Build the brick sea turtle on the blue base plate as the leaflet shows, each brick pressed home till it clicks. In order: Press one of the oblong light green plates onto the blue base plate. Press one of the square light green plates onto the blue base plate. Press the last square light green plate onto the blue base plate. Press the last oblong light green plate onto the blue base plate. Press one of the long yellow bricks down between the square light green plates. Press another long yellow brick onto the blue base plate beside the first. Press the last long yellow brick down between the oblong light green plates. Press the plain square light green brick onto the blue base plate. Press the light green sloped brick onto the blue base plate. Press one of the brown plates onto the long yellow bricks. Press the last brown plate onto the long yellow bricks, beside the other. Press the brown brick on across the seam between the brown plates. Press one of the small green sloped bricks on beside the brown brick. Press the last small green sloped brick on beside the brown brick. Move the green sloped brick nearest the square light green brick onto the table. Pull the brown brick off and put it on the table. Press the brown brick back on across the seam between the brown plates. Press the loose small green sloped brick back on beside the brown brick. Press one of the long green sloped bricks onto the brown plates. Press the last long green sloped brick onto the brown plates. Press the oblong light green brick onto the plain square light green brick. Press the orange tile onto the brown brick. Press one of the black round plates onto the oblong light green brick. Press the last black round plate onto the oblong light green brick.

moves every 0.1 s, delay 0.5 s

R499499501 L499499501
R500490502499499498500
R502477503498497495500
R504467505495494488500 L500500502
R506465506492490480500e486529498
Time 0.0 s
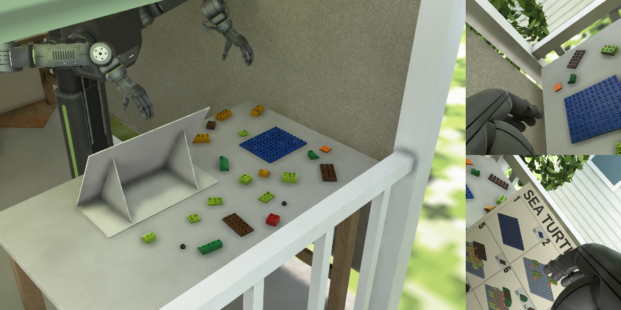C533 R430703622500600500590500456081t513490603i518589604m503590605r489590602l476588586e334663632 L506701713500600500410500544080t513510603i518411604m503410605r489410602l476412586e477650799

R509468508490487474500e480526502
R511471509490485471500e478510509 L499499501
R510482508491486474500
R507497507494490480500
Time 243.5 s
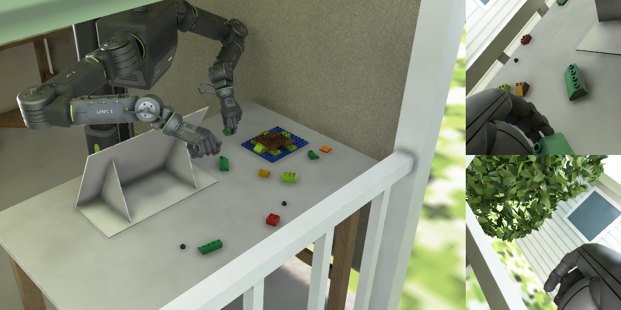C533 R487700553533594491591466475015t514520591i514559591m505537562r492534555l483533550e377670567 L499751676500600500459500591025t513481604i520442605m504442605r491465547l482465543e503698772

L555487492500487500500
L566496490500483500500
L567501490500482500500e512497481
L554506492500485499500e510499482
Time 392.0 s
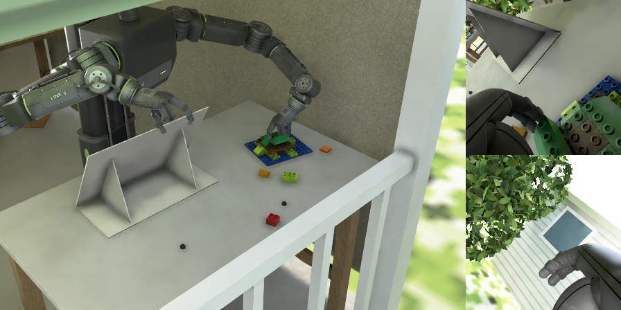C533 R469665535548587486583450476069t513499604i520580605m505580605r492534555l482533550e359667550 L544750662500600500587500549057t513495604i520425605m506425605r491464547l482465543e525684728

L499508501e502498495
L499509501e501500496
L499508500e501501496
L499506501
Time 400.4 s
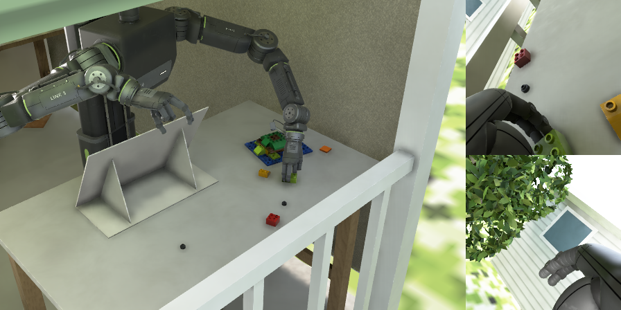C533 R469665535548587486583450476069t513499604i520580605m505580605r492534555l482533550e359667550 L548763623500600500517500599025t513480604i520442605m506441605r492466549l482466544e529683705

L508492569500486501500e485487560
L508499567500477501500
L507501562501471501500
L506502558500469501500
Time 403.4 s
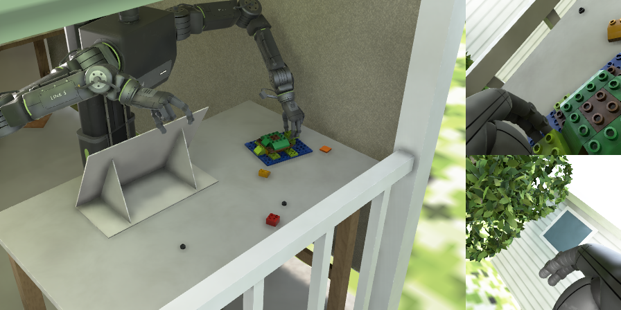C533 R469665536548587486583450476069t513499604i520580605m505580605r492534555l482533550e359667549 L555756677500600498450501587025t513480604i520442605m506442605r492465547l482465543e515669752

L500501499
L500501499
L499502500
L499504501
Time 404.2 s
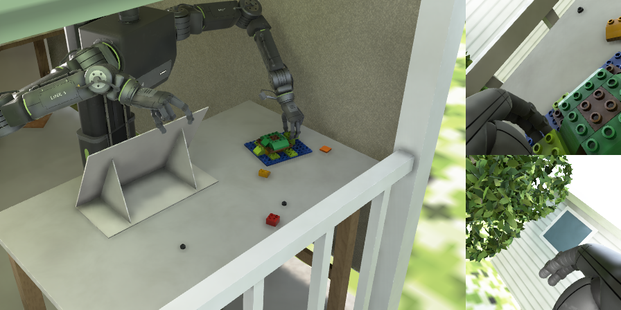C533 R469665536548587486583450476069t513499604i520580605m505580605r492534555l482533550e359667549 L554757677500600498450501587025t513480604i520442605m506442605r492465547l482465543e515669751

hold
hold
L499502501t502485496i500508498m499507498
L499499500t501500500i500500501m500501500
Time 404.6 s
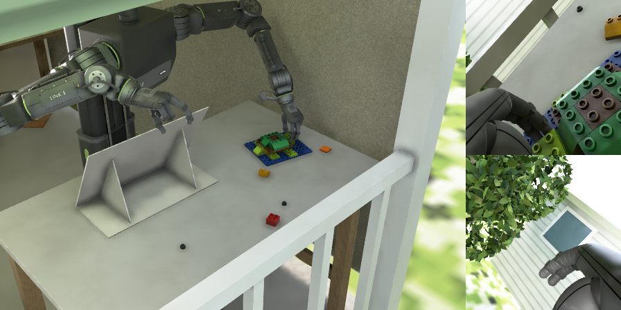C533 R469665536548587486583450476069t513499604i520580605m505580605r492534555l482533550e359667549 L554758677500600498450502587025t512480604i520442605m506442605r492465547l482465543e516670751

L499498500t500501500i500499500m500499500
Lt500501500i500498500m501498500
L499498501t500501500i500498500m500498500
Lt500502500i500497500m500497500
L500497501t500505500i500496500m500495500r500501503l500500501
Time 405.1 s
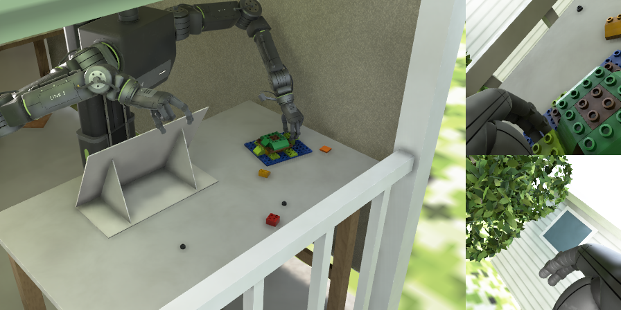C533 R469665535548587486583450476069t513499604i520580605m505580605r492534555l482533550e359667549 L554758677500600499450501587027t512481604i520442605m505441605r492465547l482465543e516670751

L500494500t500503500m500497500l501502503
L501481500499499501500r500502504l500502504
L502468500499498501500t501499500r500501505l500501502
L501472500r500500504l500500501
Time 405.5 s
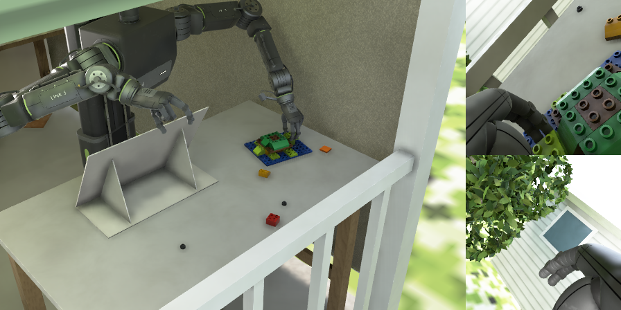C533 R469665536548587486583450476069t513499604i520580605m505580605r492534555l482533550e359667549 L554757677500600499450501587032t512484604i520439606m505439605r492465547l482465543e515670751

L500484500499499501500l501500501
hold
Lr500500501l500500501
Lr500500501l500500501
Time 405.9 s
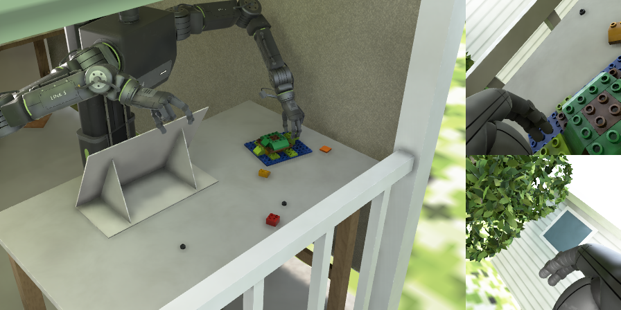C533 R469665536548587486583450476069t513499604i520580605m505580605r492534555l482533550e359667549 L555752677499600498449501586038t512486604i520436605m505436605r492467552l482467547e514668753

Ll500500501
Lt500503501i500496501m500504499
Lt500510501i498488501m499517490l500500501
Lt500518500i496480500m499523476
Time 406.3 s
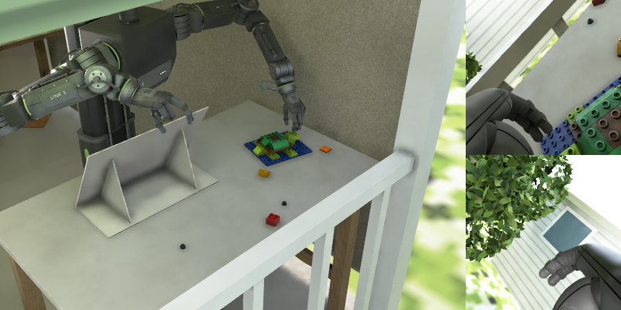C533 R469665536548587486583450476069t513499604i520580605m505580605r492534555l482533550e359667549 L555748677498600497449502586037t513486604i520436605m505436605r492466554l482467548e513667754

Lt500521498i494480497m500522464l500500501
Lt500516498i495487497m501511469
Lm501504485
Lm500502494
Lm500500497
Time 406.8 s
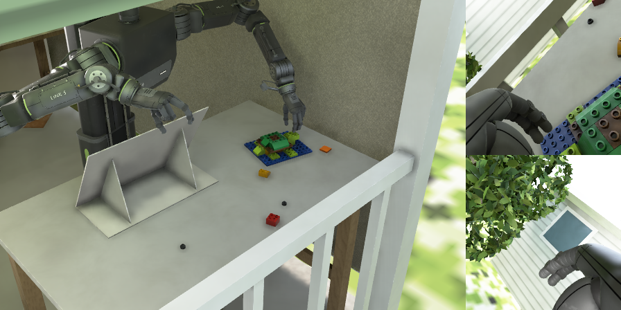C533 R469665536548587486583450476069t513499604i520580605m505580605r492534555l482533550e359667549 L555748677498600497449502586040t513489605i520431606m505442602r492466555l482467549e513667754

L503498500500500501500t500498501i499503501m500500497
L522492496498495505500t500492501i499508501
L544485491495490509500t500490498i499512496
L560488487492486513500t500488494i500512491
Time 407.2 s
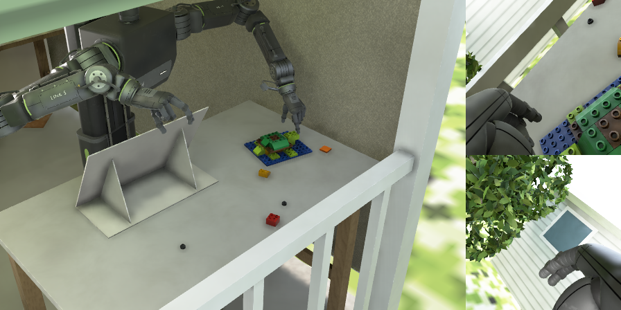C533 R469665536548587486583450476069t513499604i520580605m505580605r492534555l482533550e359667549 L555748677498600497449502586060t513510603i513412604m505463565r492466555l482467550e513667754

L565499486489484514500i500511487
L561518487488484514500i501509490
L551534490488485512500i500503495
L532542494490488508500t499505490i501503498
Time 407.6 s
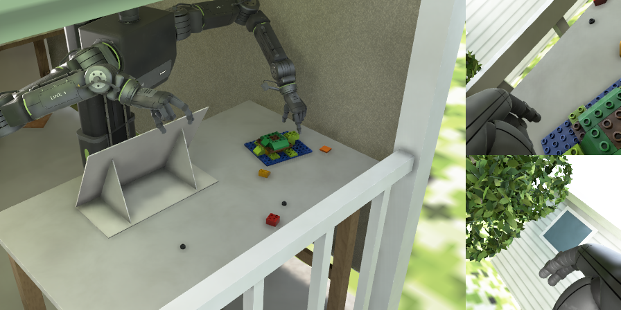C533 R469665536548587486583450476069t513499604i520580605m505580605r492534555l482533550e359667549 L559747676495600496446501584054t512507604i512417605m505464562r492466555l482467550e516666751

L515540498493491505500t499500488i500502500
L503527501t500493491
Lt500496500i501505499
Lt500501499i500501500
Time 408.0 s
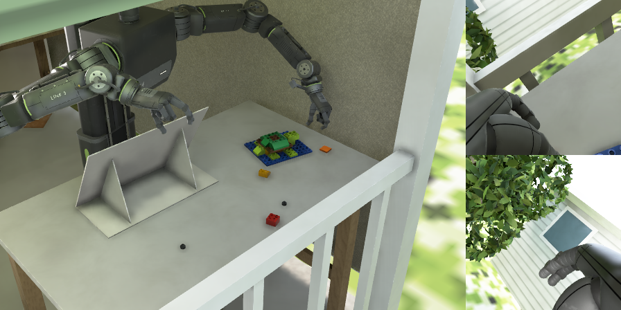C533 R469665535548587486583450476069t513499604i520580605m505580605r492534555l482533550e359667549 L581748671479596481432499573030t513491607i513432592m505464562r492466555l482467550e524675736

Lt500498498i500499500
Lt500495497i500503499m500500499
L499502500t500499498i500499500m500499500
L498514499t500499499m500500501
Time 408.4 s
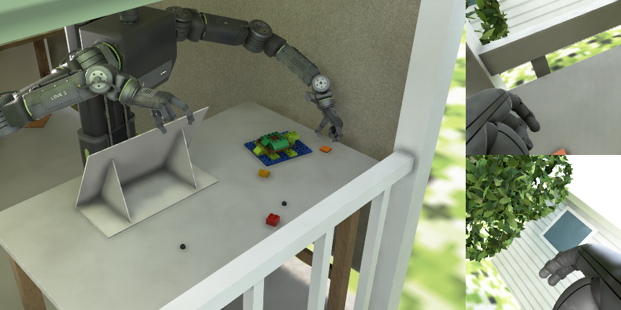C533 R469665536548587486583450476069t513499604i520580605m505580605r492534555l482533550e359667550 L587759669475592472425500566030t513492593i513434591m505464562r492466555l482467550e524685730

L496525498500499500500m500500501
L496527498
L498519500i500499500
L499510501
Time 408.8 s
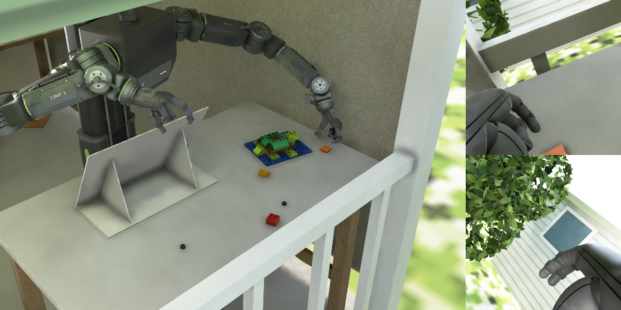C533 R469665536548587486583450476069t513499604i520580605m505580605r492534555l482533550e359667550 L587760669475593472425500566024t513487591i514437591m505464562r492466555l482467550e524685729

hold
hold
hold
L499501500
